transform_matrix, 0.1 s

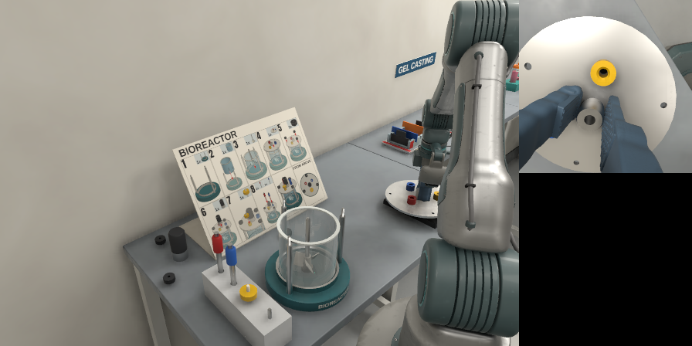R 331 -476 57, 0 0 -100, -55 84 0, 27. Base. Camera -100 491 698, 67 -56 -49, -66 -75 -4
matrix: -0.837 -0.547 -0.001 0.331 -0.547 0.837 -0.001 -0.476 0.002 -0.001 -1.000 0.057; gripper: 0.027
base: 0.000 0.000 0.000

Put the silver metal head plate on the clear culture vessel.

matrix: -0.837 -0.547 0.001 0.331 -0.547 0.837 -0.003 -0.476 0.000 -0.003 -1.000 0.072; gripper: 0.000
